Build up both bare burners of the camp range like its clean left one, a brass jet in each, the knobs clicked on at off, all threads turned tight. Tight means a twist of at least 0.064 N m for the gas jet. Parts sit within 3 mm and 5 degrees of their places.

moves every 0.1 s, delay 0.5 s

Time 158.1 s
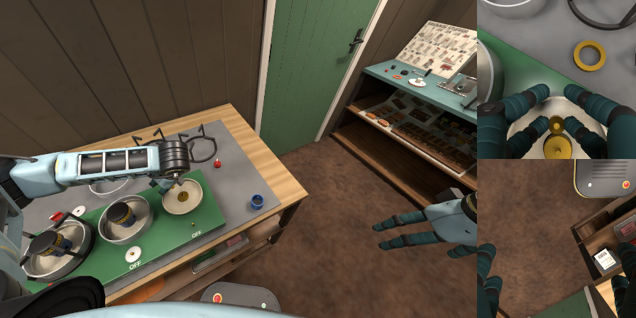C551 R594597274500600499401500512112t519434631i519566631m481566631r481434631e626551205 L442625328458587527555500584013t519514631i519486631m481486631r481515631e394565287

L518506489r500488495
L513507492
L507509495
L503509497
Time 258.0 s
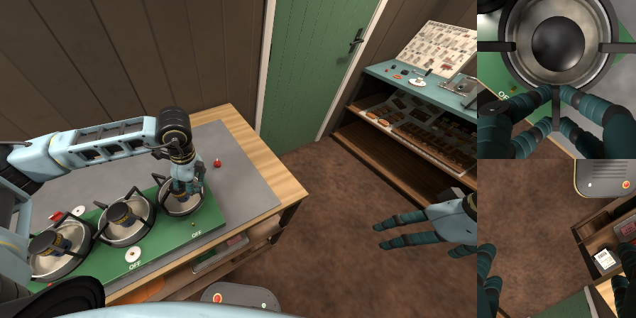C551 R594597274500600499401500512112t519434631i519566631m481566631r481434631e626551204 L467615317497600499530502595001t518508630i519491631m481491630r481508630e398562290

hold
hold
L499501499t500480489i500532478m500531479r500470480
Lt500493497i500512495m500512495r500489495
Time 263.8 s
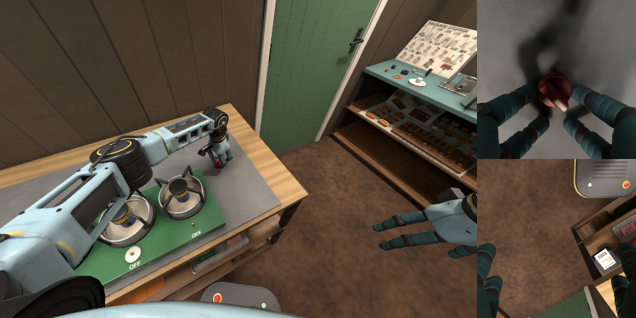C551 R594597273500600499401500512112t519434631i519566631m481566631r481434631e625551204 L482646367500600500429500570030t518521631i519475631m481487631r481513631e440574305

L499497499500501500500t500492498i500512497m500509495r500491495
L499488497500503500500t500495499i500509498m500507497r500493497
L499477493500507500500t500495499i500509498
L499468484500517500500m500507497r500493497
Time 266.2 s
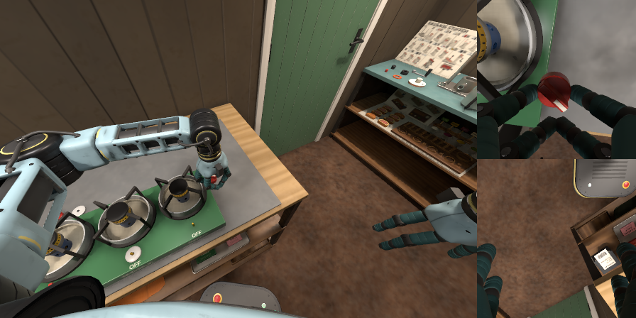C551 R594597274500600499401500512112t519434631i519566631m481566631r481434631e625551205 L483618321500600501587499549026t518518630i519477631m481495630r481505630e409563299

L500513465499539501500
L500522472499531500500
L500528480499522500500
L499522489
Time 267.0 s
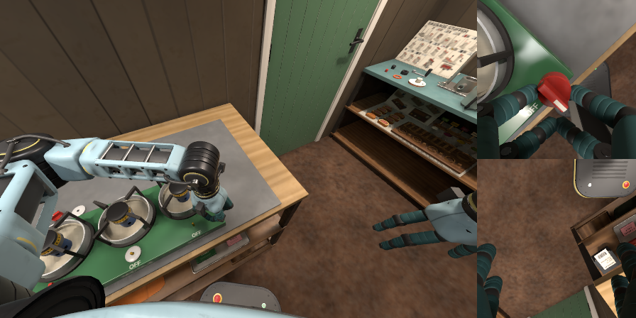C551 R594597274500600499401500512112t519434631i519566631m481566631r481434631e625551205 L484622297500600501591500459026t518518630i519477631m481495630r481505630e407565298

hold
B499501501
B495508506
B487520515
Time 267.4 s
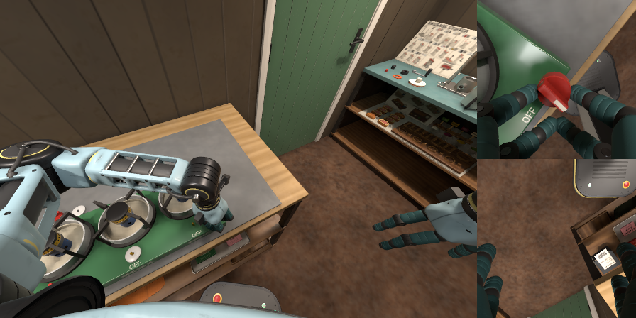C551 R594597274500600499401500512112t519434631i519566631m481566631r481434631e625551205 L484627295500600500588500452026t518518630i519477631m481495630r481505630e407566297

B480530521
B479532523
B484525518
B492513509
B494511508
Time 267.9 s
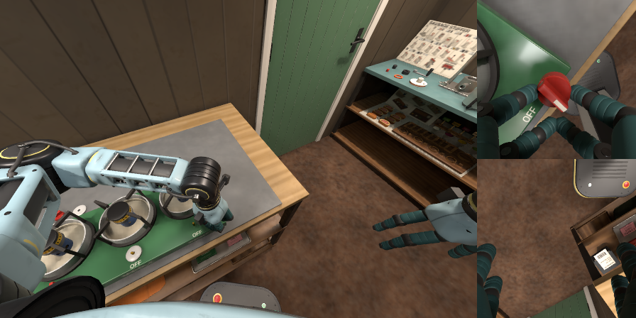C551 R593597273499600499401499512112t519434631i519566631m481566631r481434631e622551204 L483627295499600500588501452026t518518630i519477631m481495630r481505630e403566295

B489520514
B483530521
B481533523
B485526518
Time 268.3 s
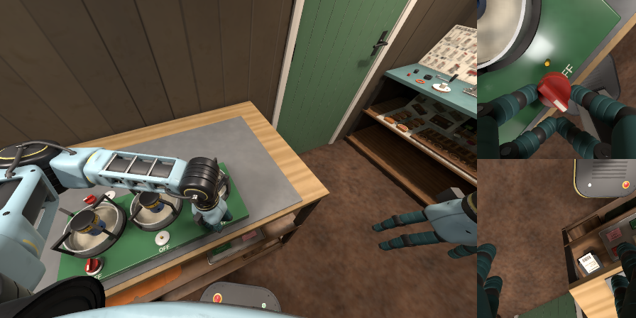C550 R595596274501600500401501512112t519434631i519566631m481566631r481434631e629551206 L485627296501600501588499452026t518518630i519477631m481495630r481505630e411566299

B492514509
B495512508
B491522515
B486532521
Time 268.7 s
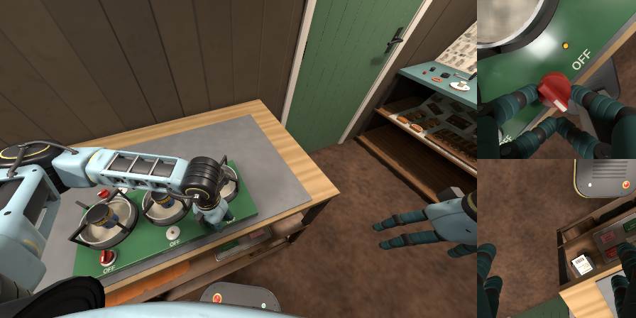C551 R593597273499600499401499512112t519434631i519566631m481566631r481434631e621551204 L482627295499600500588501452026t518518630i519477631m481495630r481505630e401566294

B484534522
B488527517
hold
hold
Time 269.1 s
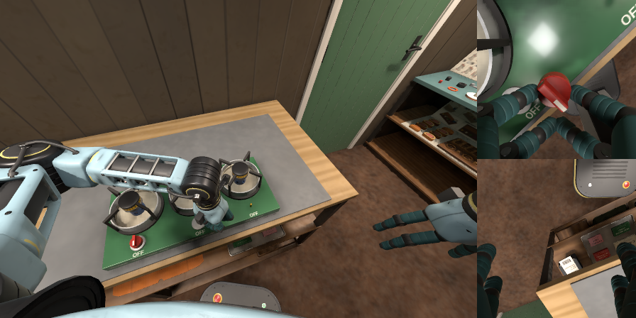C551 R594597274499600499401499512112t519434631i519566631m481566631r481434631e622551205 L484627295499600500588501452026t518518630i519477631m481495630r481505630e404566296

hold
hold
hold
hold
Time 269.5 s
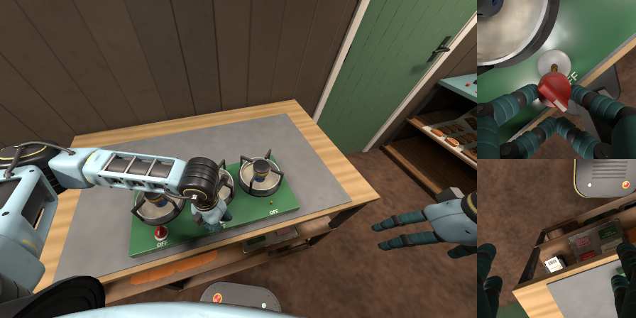C550 R595595274501600500401501512112t519434631i519566631m481566631r481434631e630551206 L485627296501600501588499452026t518518630i519477631m481495630r481505630e412566298

hold
Lt500490497i500520493
hold
hold
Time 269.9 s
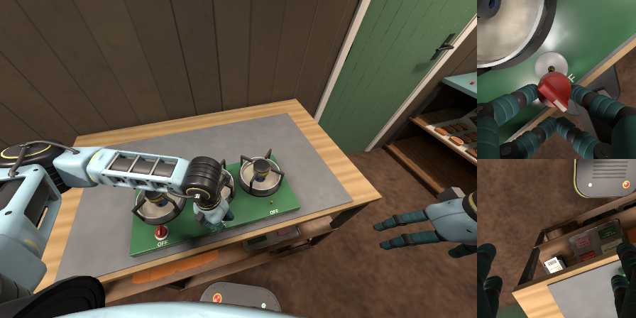C551 R593597274499600499401499512112t519434631i519566631m481566631r481434631e623551204 L483627295499600500588501452026t518518630i519477631m481495630r481505630e405566297

hold
hold
L501504503
L503508506500499500500
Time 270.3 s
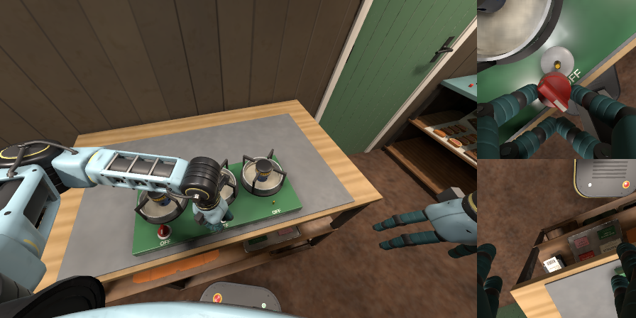C551 R594597274500600499401500512112t519434631i519566631m481566631r481434631e626551205 L484627295500600500588500452026t518519630i519477631m481495630r481505630e408566297

L504512507
L503513505
L501513503501499500500
L500511500
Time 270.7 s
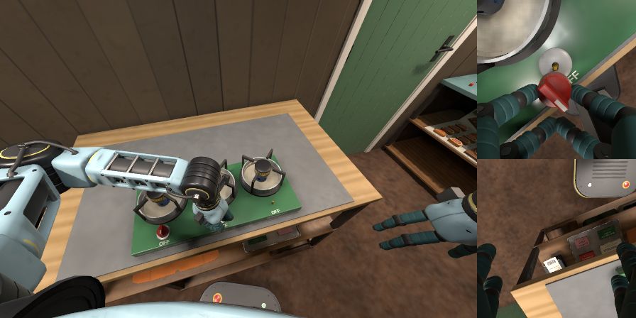C551 R594597274500600499401500512112t519434631i519566631m481566631r481434631e626551205 L484627295500600500588500452026t518519630i519477631m481495630r481505630e408566297

L500509499
L500508499500500500500
hold
hold
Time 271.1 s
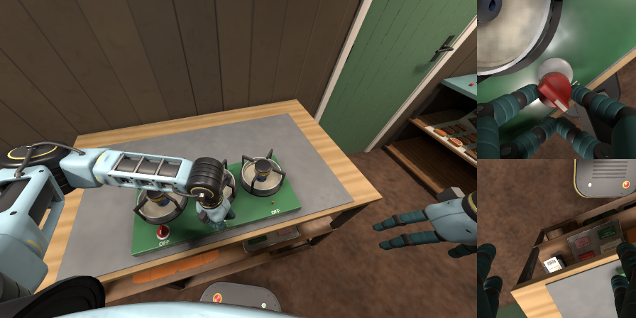C551 R594597274500600499401500512112t519434631i519566631m481566631r481434631e625551205 L485631298500600500588500453026t518519631i519477631m481495630r481505630e409568298

hold
hold
L498500499500501500500t500481492i500530486m500526483r500474483
L498501499500502500500t500473487i500541476m500535472r500465472
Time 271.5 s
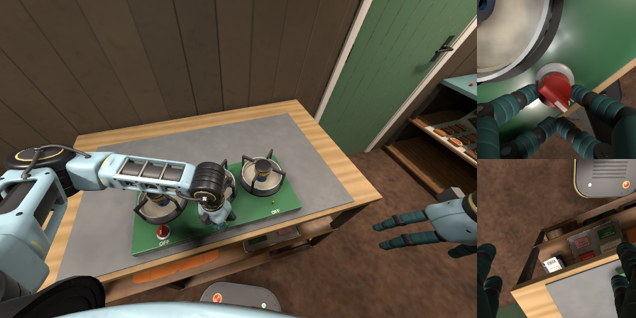C551 R594597274500600499401500512112t519434631i519566631m481566631r481434631e625551205 L485635298499600500589501454026t518519631i519477631m481495630r481505630e410570298

L498502499t500473486i500542475m500536471r500464471
L499504500t500473486i500542475m500536470r500464470
L499505500
L499506499
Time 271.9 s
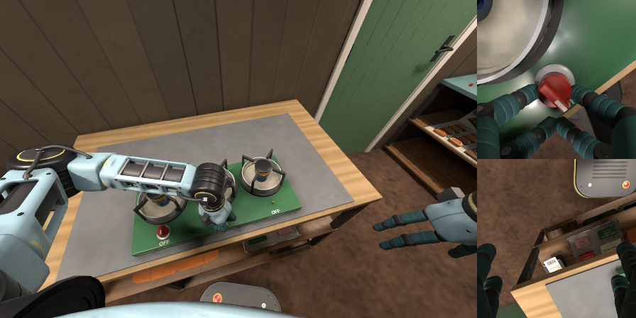C551 R594597274500600499401500512112t519434631i519566631m481566631r481434631e625551205 L485635298499600500589501454026t518519631i519477631m481495630r481505630e410570298

L499508499
L499509500
hold
hold
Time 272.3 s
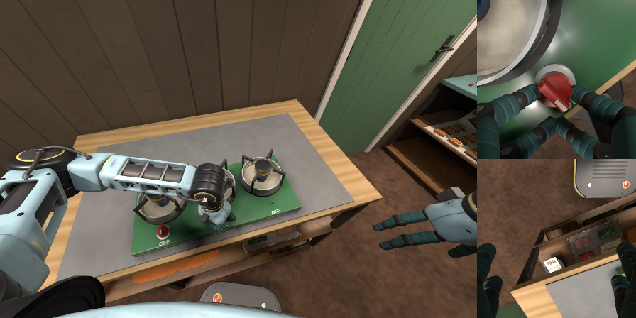C551 R594597274500600499401500512112t519434631i519566631m481566631r481434631e625551205 L485636298499600500588501452024t518518630i519478630m481495630r481505630e410570298

L498504500
L498500500
L498498500
L499496500
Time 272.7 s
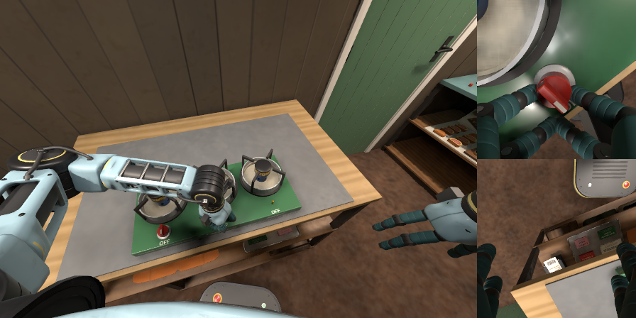C551 R594597274500600500401500512112t519434631i519566631m481566631r481434631e625551206 L485636299500600501588501452024t518517629i519478630m481495630r481505630e410570298

L499496500
hold
hold
L499499499
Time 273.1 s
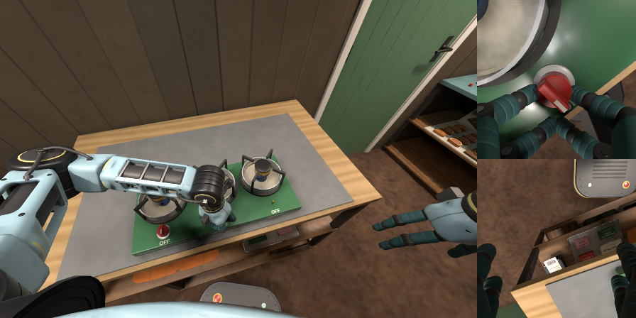C551 R594597274500600499401500512112t519434631i519566631m481566631r481434631e625551205 L485636298500600501588501452024t518518629i519478630m481495630r481505630e410570298

Lt501472486i500541476
hold
L499499499
hold
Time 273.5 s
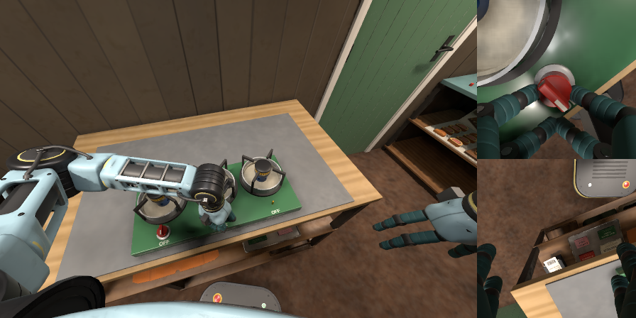C551 R594597274500600499401500512112t519434631i519566631m481566631r481434631e625551205 L485636298499600500588501452024t518518630i519478630m481495630r481505630e410570298

hold
Lm500535470r500465470
Lm500534470r500466470
Lt500474487i500540477m500532472r500467472
Lt500487495i500521492m500516489r500484489
Lt500501500i500499500m500496500r500504500
L499500499t500502500i500498500m500494501r500507501
L499500499t500504500i500496500m500492501r500508501
Lt500511500i500489500m500480501r500520501
Lt500514501i500488500m500479501r500521501
Lt500507501i500494501
Lt500500501i500501500r500508500
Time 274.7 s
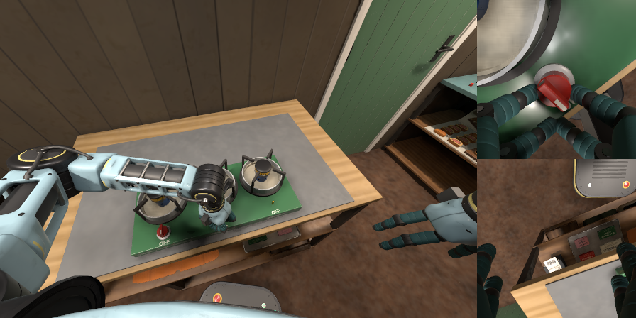C551 R594597274500600499401500512112t519434631i519566631m481566631r481434631e625551205 L485636298499600500588501452028t519520630i519475631m481492629r481508629e410570298

L499492499i500505500m500497500
L498479500i500505500
L495463503500495500500
L491451505500487500500t500501500i500501500r500501500
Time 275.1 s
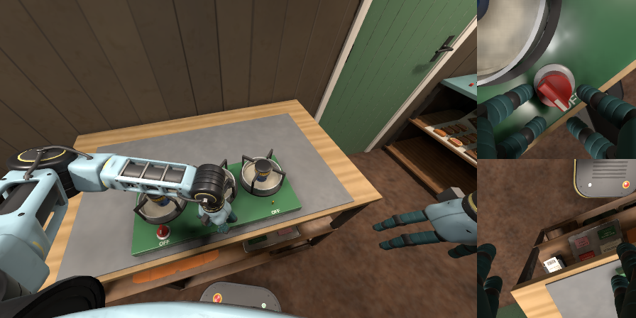C551 R594597274500600499401500512112t519434631i519566631m481566631r481434631e625551205 L485636298499600500588501452049t519531631i519466631m481475631r481525631e410570298

L486448509500477500500
L481453512500469500500r500500501
L478463515500463500500
L476472516499461500500r500499500
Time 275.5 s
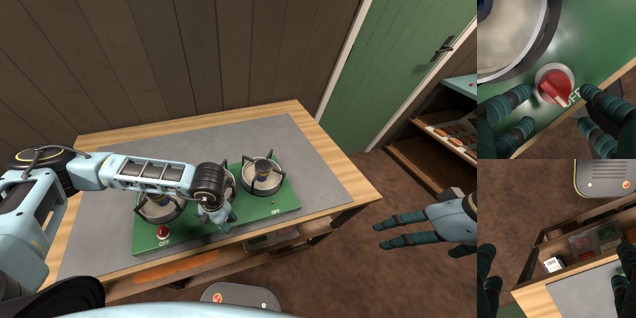C551 R594597274500600499401500512112t519434631i519566631m481566631r481434631e625551205 L485631298499600500588501452043t519529631i519470631m481470631r481530631e409567298

L476480517499460500500
L476486517499460500500
L477490517500460501500
L477493516500460501500
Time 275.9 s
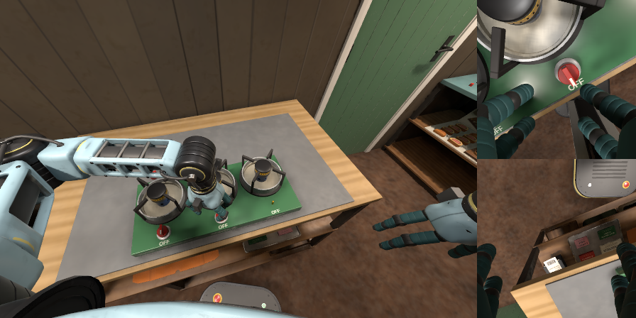C551 R594597274500600499401500512112t519434631i519566631m481566631r481434631e625551205 L480614302500600501598500479043t519530631i519470631m481470631r481531631e403560296

L477495516500461500500
L476497516500461500500e487494487
L476499516500461500500
L477500516500461500500
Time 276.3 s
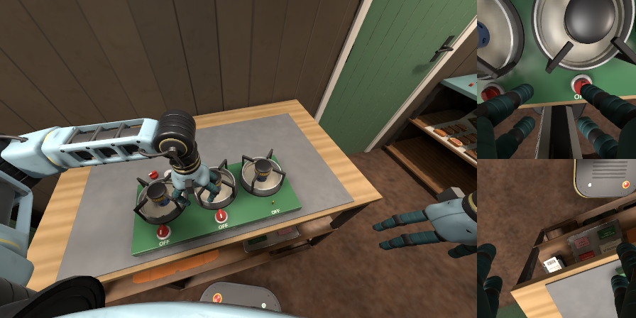C551 R594597274500600499401500512112t519434631i519566631m481566631r481434631e625551205 L471607309500600500594500534044t519530631i519470631m481470631r481530631e397558291

L477502516500461500500
L477502516500461501500
L477503516500460501500
L477504516500460501500
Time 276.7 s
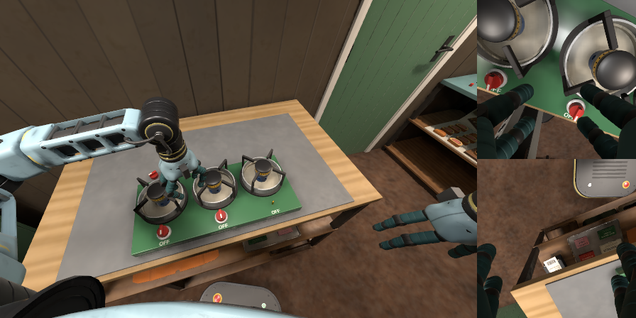C551 R594597274500600499401500512112t519434631i519566631m481566631r481434631e625551205 L464606314501600500571500571044t519530631i519470631m481470631r481530631e392556286

L477505517501461500500
L477505516501461500500
L477505516500461500500
L477506516500461500500
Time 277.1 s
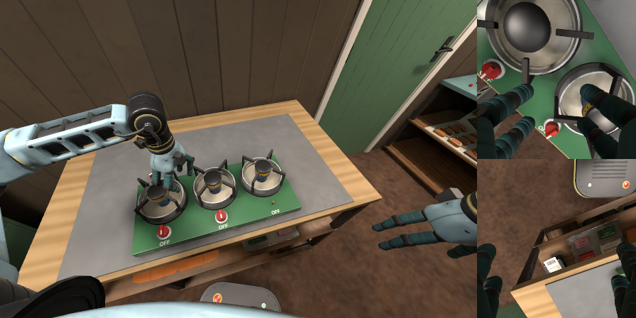C551 R594597274500600499401500512112t519434631i519566631m481566631r481434631e626551205 L456607320501600499529501596044t519530631i519470631m481470631r481530631e389557282

L477507516500461500500
L477507516500461500500
L477507516500460501500
L477507516501460501500
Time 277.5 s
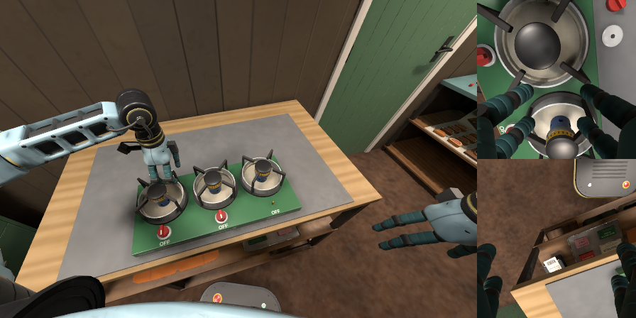C551 R594597274500600499401500512112t519434631i519566631m481566631r481434631e626551205 L448608327501600500480500598044t519530631i519470631m481470631r481530631e387557279

L477508516501461501500e499499499
L478509516501461500500e499499499
L477509516500461500500e500501500
L477510516500461500500e500501500
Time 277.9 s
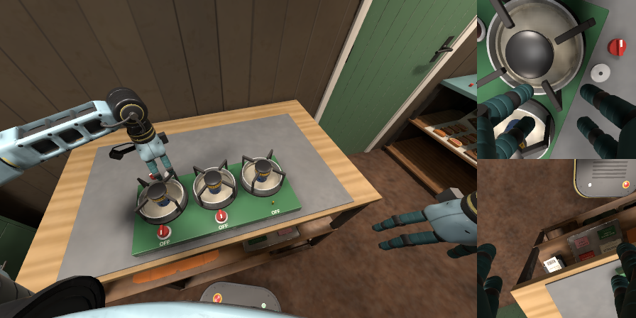C551 R594597274500600499401500512112t519434631i519566631m481566631r481434631e626551205 L440611333501600499437501577044t519530631i519470631m481470631r481530631e386557278

L477512516500461500500
L478512516501461500500
L478514516501460500500
L478516516500460500500
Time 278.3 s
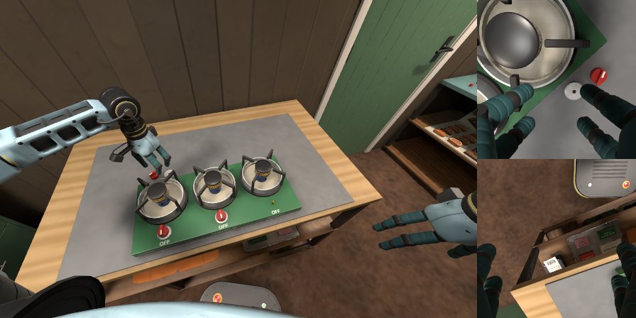C551 R594597274500600499401500512112t519434631i519566631m481566631r481434631e626551205 L432614339501600500408500538044t519530631i519470631m481470631r481530631e386557278

L477520516500461500500
L477525516500461501500
L481529514501467501500
L486531510501476501500
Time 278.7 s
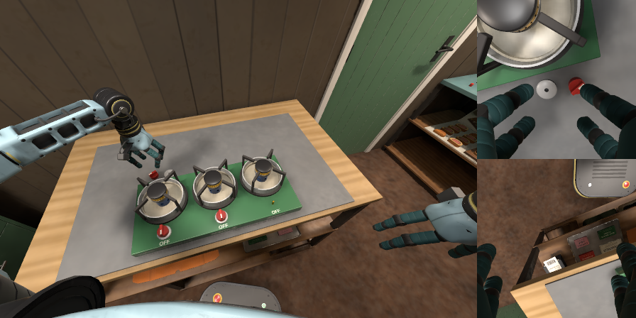C551 R594597274500600499401500512112t519434631i519566631m481566631r481434631e626551205 L424618345501600500401501490044t519530631i519470631m481470631r481530631e386558278

L492525505501486500500
L496514501
hold
hold
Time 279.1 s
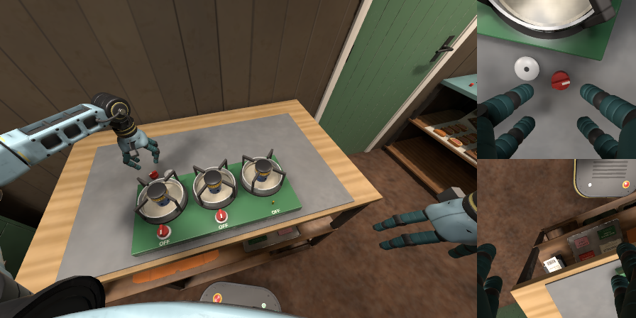C551 R594597274500600499401500512112t519434631i519566631m481566631r481434631e626551205 L416626351501600499417500444044t519530631i519470631m481470631r481530631e389561281

hold
hold
hold
L501500499
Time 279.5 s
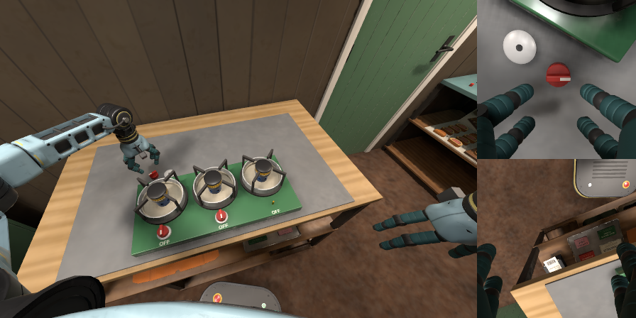C551 R594597274500600499401500512112t519434631i519566631m481566631r481434631e626551205 L413634353501600500428501431044t519530631i519470631m481470631r481530631e390563282

L502500499
hold
hold
hold
L499506499500500501500
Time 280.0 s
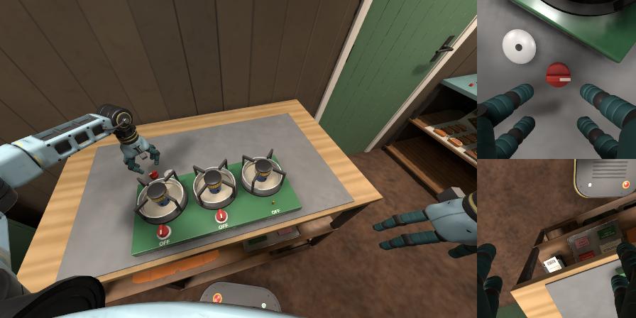C551 R594597274500600499401500512112t519434631i519566631m481566631r481434631e626551205 L413634353501600500428501431044t519530631i519470631m481470631r481530631e390563282

L499513498
L499522498
L499525498
L499524498
L499518498t500495500i500505500m500504500r500495500
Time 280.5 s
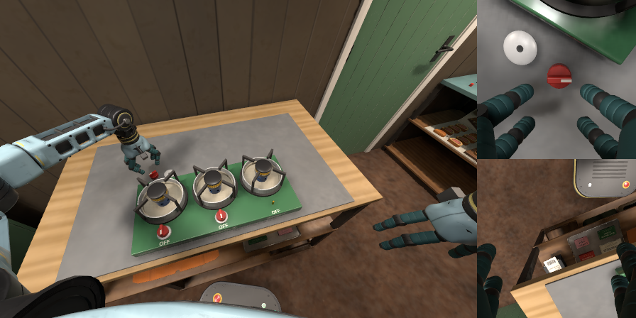C551 R594597274500600499401500512112t519434631i519566631m481566631r481434631e626551205 L413634353500600500428500431044t519530631i519470631m481470631r481530631e390563282

L500510499
L500504499t500495500i500505500m500504500r500495500
Lt500495500i500505500m500504500r500495500
Lt500495500i500505500m500504500r500495500
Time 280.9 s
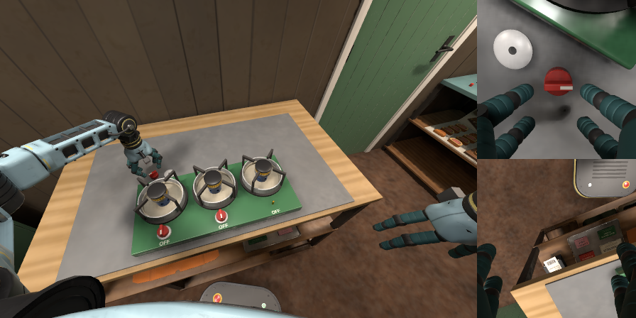C551 R594597274500600499401500512112t519434631i519566631m481566631r481434631e626551205 L413642353500600500428500431044t519530631i519470631m481470631r481530631e391566283

Lt500495500i500505500m500504500r500495500
Lt499500500i500499500m500504500r500495500
Li500499500m500504501r500495500
Lm500504500r500495500
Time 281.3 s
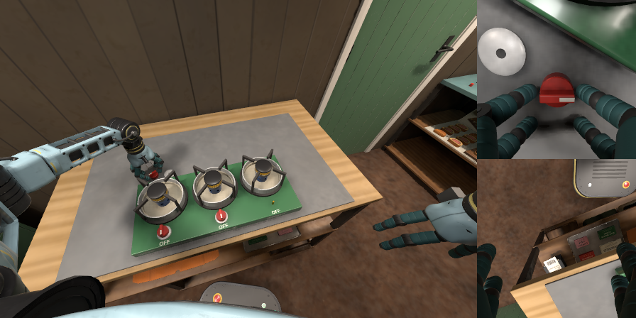C551 R594597274500600499401500512112t519434631i519566631m481566631r481434631e626551205 L413646353500600500428500431034t519525631i519475631m481474631r481525631e392567283

Lm500504500r500495500
Li500501500m500505500r500495500
Lm500505500r500495500
Lm500505500r500495500
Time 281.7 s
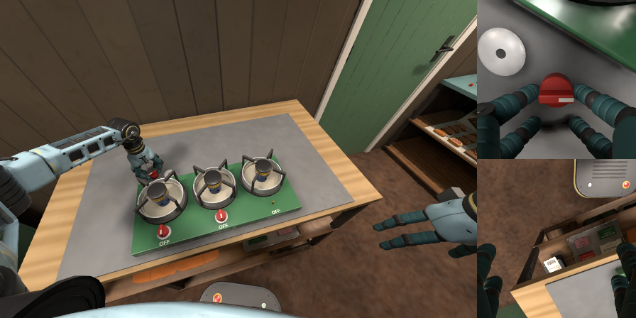C551 R594597274500600499401500512112t519434631i519566631m481566631r481434631e626551205 L413645353500600500428500431030t519523632i519476631m481478631r481519631e392567283

Lm500505500r500495500
Lm500505500r500495500
Lm500505500r500495500
Lm500505500r500495500
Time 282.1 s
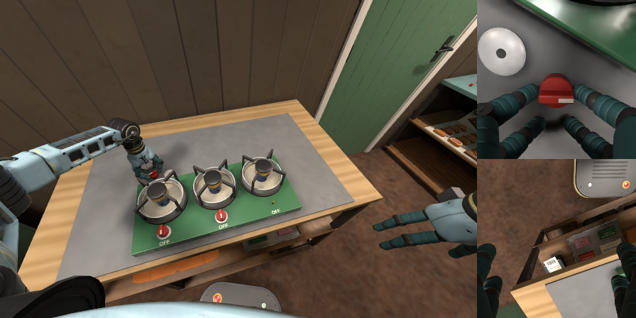C551 R594597274500600499401500512112t519434631i519566631m481566631r481434631e626551205 L413645353500600500428500431031t518523631i519476631m481484631r481513631e392567283

Lm500505500
Lm500505500
Lt501497499i500505499m500503498r500496498
Lt501492498i500512497m500510495r500489495
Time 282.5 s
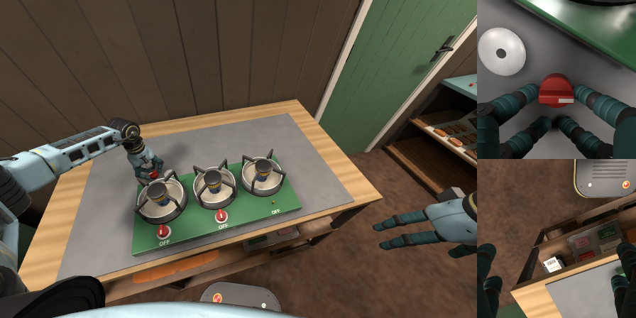C551 R594597274500600499401500512112t519434631i519566631m481566631r481434631e626551205 L413645353500600500428500431031t518523631i519476631m481488631r481508631e392567283

Lt500487496i500519493m500516491r500482490
L500498500t500487495i500520492m500518490r500481489
L498491503500502500500t500487495i500520492m500518490
L496484509500506500500t500487496i500520493
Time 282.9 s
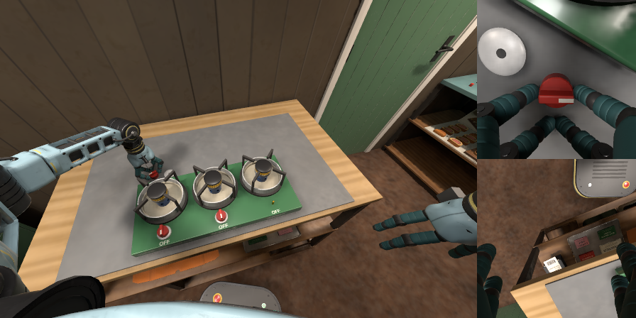C551 R594597274500600499401500512112t519434631i519566631m481566631r481434631e626551205 L413645353500600500428500431030t518523631i519476631m481492632r481506632e392567283

L491481519500513500500
L487484528500519500500
L487494527500518500500
L490504520500514501500
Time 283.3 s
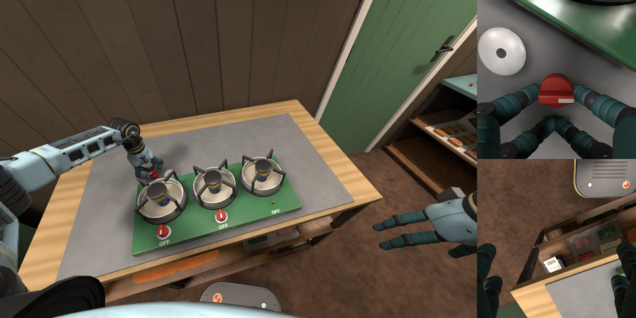C551 R594597274500600499401500512112t519434631i519566631m481566631r481434631e626551205 L412644354500600500427500432026t519521630i519478631m481493630r481504631e392567283

L495511510
L498513503
L500513500
L499512499
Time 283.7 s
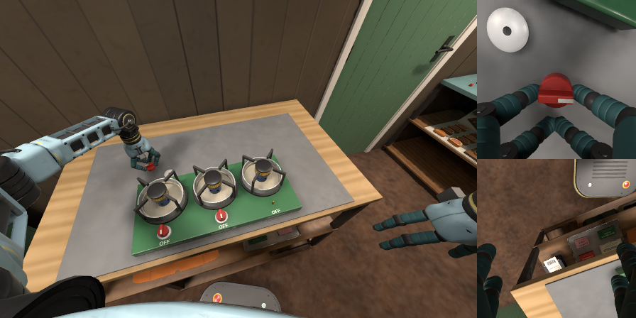C551 R594597274500600499401500512112t519434631i519566631m481566631r481434631e626551205 L409639362500600500416500446026t519521630i519478631m481493630r481504631e396566288

L500508499
L500504499
hold
hold
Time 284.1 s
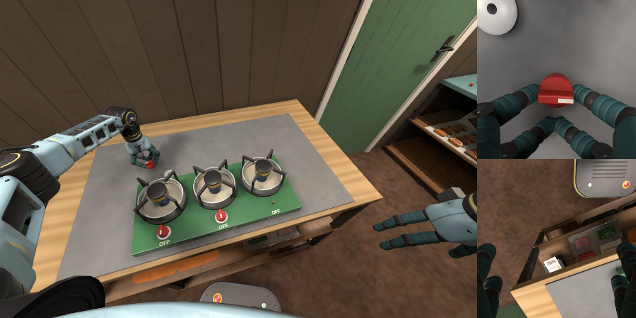C551 R594597274500600499401500512112t519434631i519566631m481566631r481434631e626551204 L408644364500600500413499451026t519521630i519478631m481493630r481504631e400568291

Lt500494498i500510497m500509496r500490495
Lt500501500i500501500m500501500r500501500
Lt500502500i500498500m500498500r500502500
Lt500504500i500496500m500496500r500504500
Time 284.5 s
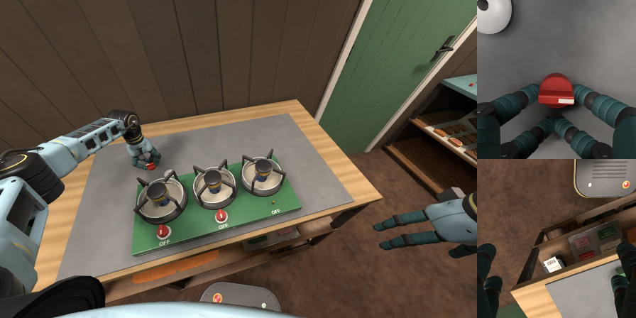C551 R594597274500600499401500512112t519434631i519566631m481566631r481434631e626551205 L407646365499600500413499451026t519521631i519478631m481493630r481504631e401569291

Lt500510500i500489500m500484500r500515500
Lt500512500i500486500m500481500r500522500
Lt500506500i500486500m500481500r500522500
Lt500498501i500489500m500484500r500518500
Lt500496500i500497500m500488499r500513499
Lt500497500i500502500r500504500
Li500505500m500500501r500498500
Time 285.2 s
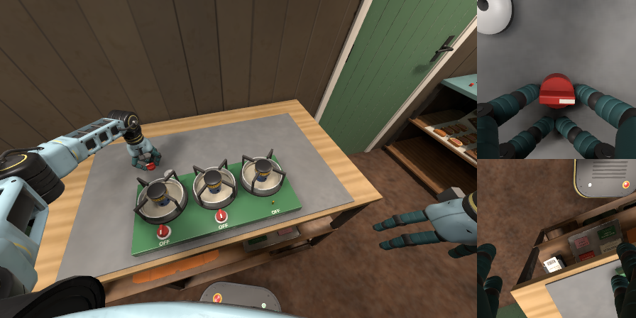C551 R594597274500600499401500512112t519434631i519566631m481566631r481434631e626551205 L407646365499600500413499451044t519531631i519470631m481482631r481516631e401569291

Li500505500m500504501
Li500505500
Li500505500m500504500
Li500505500r500499500
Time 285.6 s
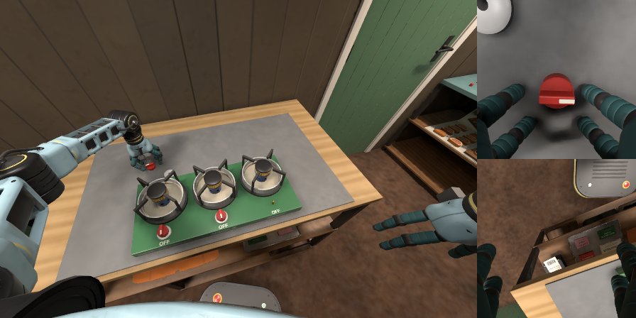C551 R594597274500600499401500512112t519434631i519566631m481566631r481434631e626551205 L407646365499600500413499451052t519531631i519462631m481467630r481533631e401569291

Lt500495499i500506499m500507499r500493499
L500494499500501500500t500490498i500513497m500515497r500485497
L500483499500502500500t500488497i500517496m500519495r500481495
L502473498500510499500t500504501i500498501m500497501r500505501
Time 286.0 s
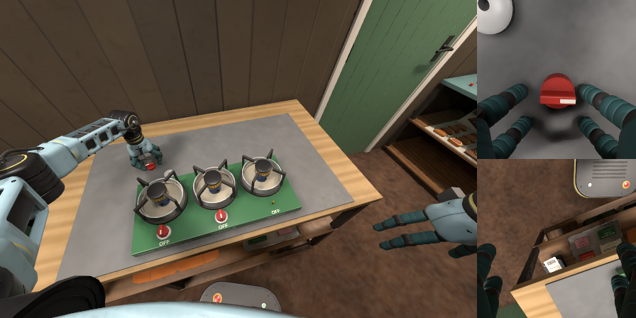C551 R594597274500600499401500512112t519434631i519566631m481566631r481434631e625551205 L408646365499600500413499451047t519529631i519467631m481468631r481530631e401569291

L504469497499521499500t500508502i500493502
L507473496498532499500t500509502i500491502
L509481496497537500500t500504501i500496501
L509488496497539500500t500501500
